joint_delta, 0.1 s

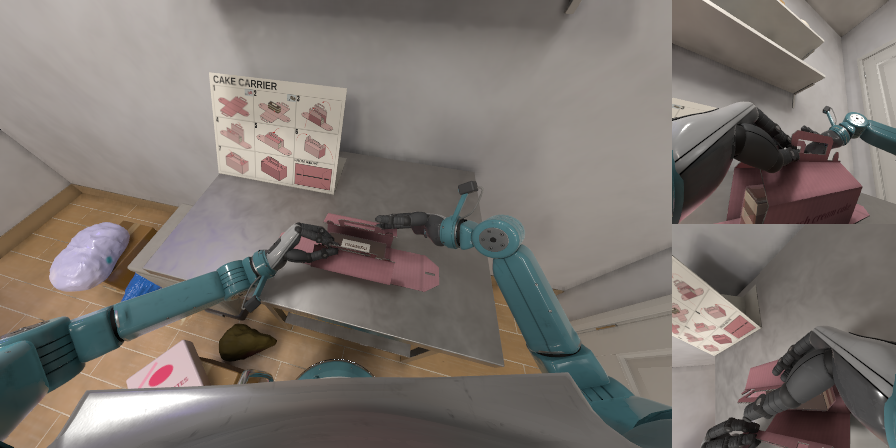R joints 7 27 -8 121 59 -65 94, 448 -116 123, 12 98 -14, 66 -18 -73, 47, tips 28 -10 123, 21 52 124, 3 53 125. L joints 34 42 -71 101 25 33 56, 388 -1 121, -2 -97 -23, -66 18 -73, 0, tips 19 -38 124, 22 -51 126, 4 -44 123. Torso joints 298. Base. Head -2 54. Camera 144 -2 543, 58 -2 -81, -3 -100 0

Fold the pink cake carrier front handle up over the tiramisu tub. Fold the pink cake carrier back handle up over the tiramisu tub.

R497500501498501503497506t490497499i500500500m499501500 L501498499498499500500500t495468484i495528484m500504498 B500500500
